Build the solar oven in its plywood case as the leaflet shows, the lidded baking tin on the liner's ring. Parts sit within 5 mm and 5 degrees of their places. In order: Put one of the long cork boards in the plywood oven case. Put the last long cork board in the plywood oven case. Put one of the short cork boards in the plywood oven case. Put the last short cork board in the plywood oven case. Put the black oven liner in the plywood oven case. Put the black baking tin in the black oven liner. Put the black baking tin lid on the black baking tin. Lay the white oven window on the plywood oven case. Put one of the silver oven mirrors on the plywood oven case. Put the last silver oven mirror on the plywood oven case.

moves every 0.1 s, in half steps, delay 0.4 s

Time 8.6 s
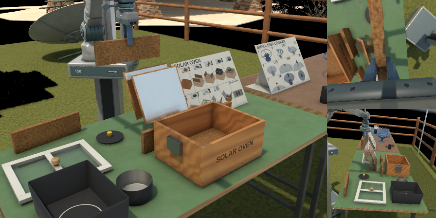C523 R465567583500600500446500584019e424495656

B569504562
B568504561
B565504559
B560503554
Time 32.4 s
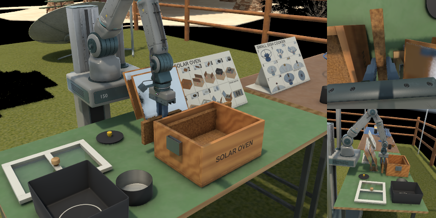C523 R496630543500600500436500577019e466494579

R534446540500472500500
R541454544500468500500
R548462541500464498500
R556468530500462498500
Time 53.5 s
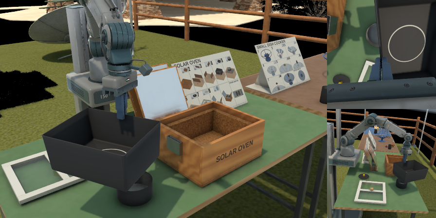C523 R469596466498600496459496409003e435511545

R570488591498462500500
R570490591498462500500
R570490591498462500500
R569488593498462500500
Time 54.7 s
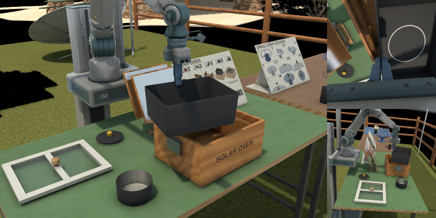C523 R514590525503600495544494410003e446491571

R513494518498492498500
hold
hold
hold
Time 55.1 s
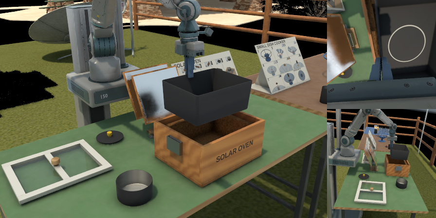C523 R523588537503600495559494419003e449491573

R502528498496500497500
R502558498
R502576498
R500572498498502498500e518526467
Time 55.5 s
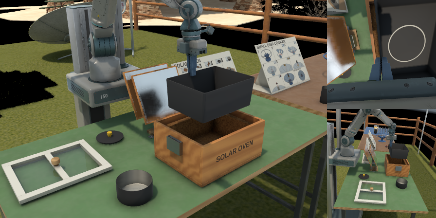C523 R524588539504600495562494422003e450491574

R500570502e518526467
R498568500e521526471
R500572500e529528474
R500574500e533532475
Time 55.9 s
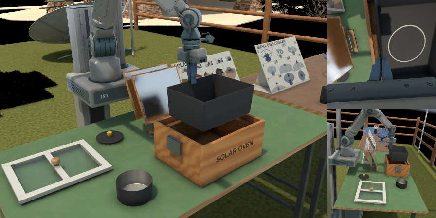C523 R525598539504600494562493422003e452493570

R500572500e532532477
R500564500e530530481
R500550500e525524486
R498536500e520518491
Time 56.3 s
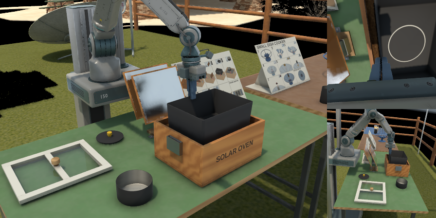C523 R525615539505600494561492421003e459501562

R500526500e515514494
R498524500498500500500e513512494
Re511508498
R500502500
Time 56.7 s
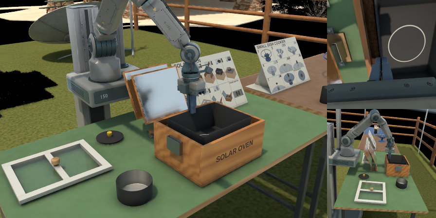C523 R525628539505600494561493421003e464507558

hold
hold
R500502500500500500515
hold
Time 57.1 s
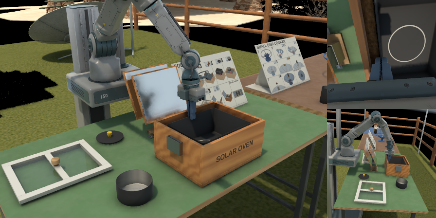C523 R525632539504600494561493421003e465508557

hold
hold
R498490502
R500468500
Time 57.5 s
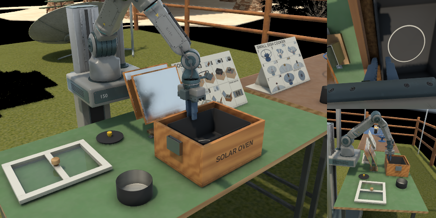C523 R525632539504600494561493421017e465509557

R497450495500502498500
R490444486500506498500
R473452467502516500514
R456462440504528501500
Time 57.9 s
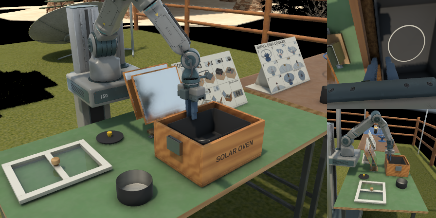C523 R525630539504600494561493421018e464507558

R439474419504536501500
R430480409504540501500
R429486407504540501500
R428492409504540501500
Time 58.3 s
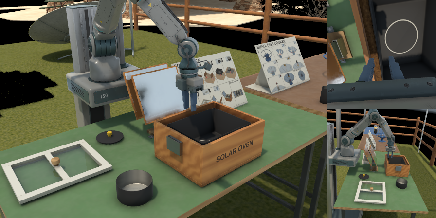C523 R520620532504600495552493415032e457502559

R427504415504538501500
R432514423504534503500
R440528433502530502500
R447538442502526502500
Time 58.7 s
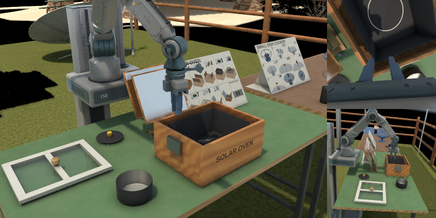C523 R506617513503600497526496404032e448503555

R447550444502522500500
R441562441502520500500
R438572435500520500500
R440576433500516502500
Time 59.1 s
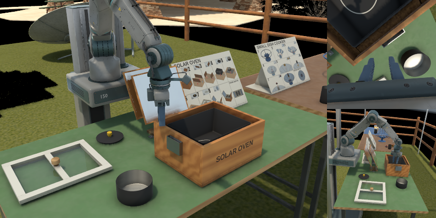C523 R493622499501600499504499400032e444508548

R446568438500514502500
R456558450500510500500
R471538467500506500500
R486518485
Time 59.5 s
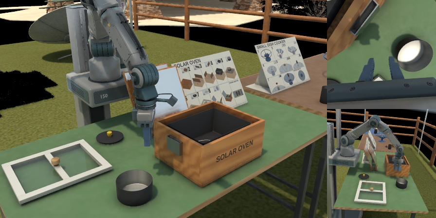C523 R482634488501600500492500400032e441516541

hold
hold
hold
hold
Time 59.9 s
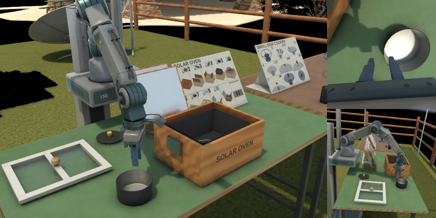C523 R474644478500600500486500401032e438527533

R503522492
R508544487
R508556489
R505548497
R500528500
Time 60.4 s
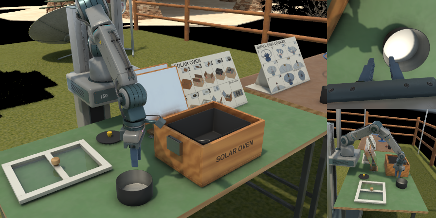C523 R474644478500600500486500401032e439528533

hold
hold
hold
hold
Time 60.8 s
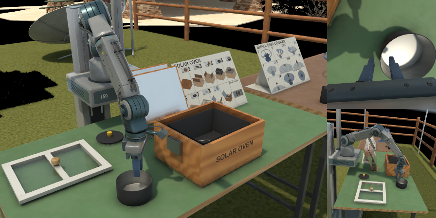C523 R475654476500600500486500401032e441534530

R500500500500502500468
hold
hold
hold
R500496500
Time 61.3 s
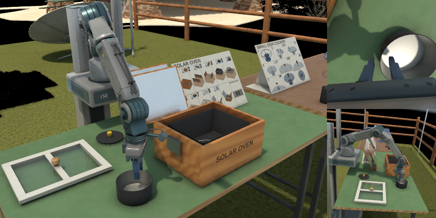C523 R475655476500600500486500401032e441535530

R500470502
R502438502
R506408503498498500500
R513394508
R522396514500498500500
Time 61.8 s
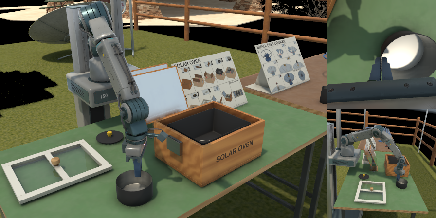C523 R475654477500600500485500401002e441534530

R529406519500498500500
R534420524500496500500
R542430529500494500500
R552434541500490500500
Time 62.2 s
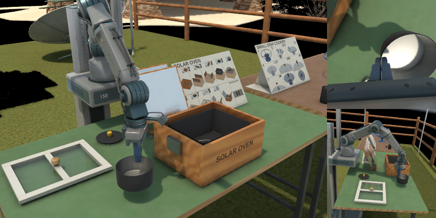C523 R477639477500600499486500401002e439524535

R564434554500486500500
R570438563500482500500
R573446569500480500500e518468536
R577462574500480500500
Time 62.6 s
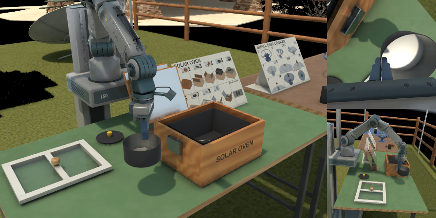C523 R483621482500600500488500401002e441514543

R578474576500482500500
R582486579500486500500
R582496579498490500500
R580506579498492498500
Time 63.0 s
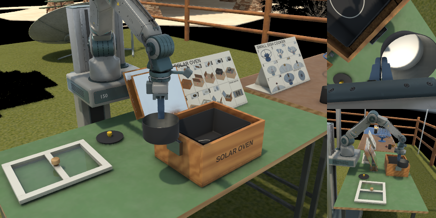C523 R497609495500600500500500400002e445506551

R580510579500494498500
R580514579
R578518576500498500500
R568516564
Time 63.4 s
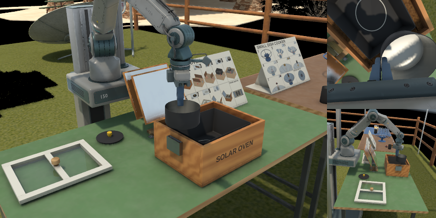C523 R514606511500600499511499401002e452503557

R552514550
R528508527
R509502510
hold
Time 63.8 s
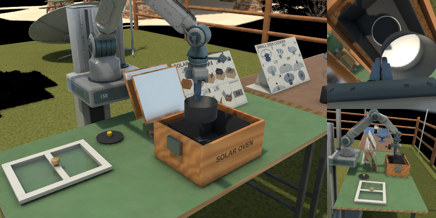C523 R532609529501600500514500401002e465504561

hold
R500532500
R500566500
R500590500
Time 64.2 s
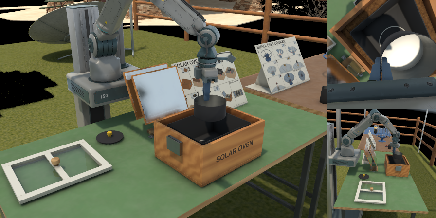C523 R537611534501600500514500401002e468505562

R500590500
R498590502498500500500
R498586502
R500568502e523540482
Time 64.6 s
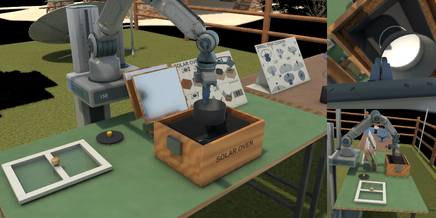C523 R537617534501600500514500401002e470508560

R500548500
R500534498
R498528500
R500518500
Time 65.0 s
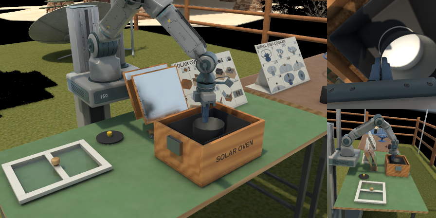C523 R537638534501600500514499401002e477519555

hold
hold
hold
R500500500500500502512
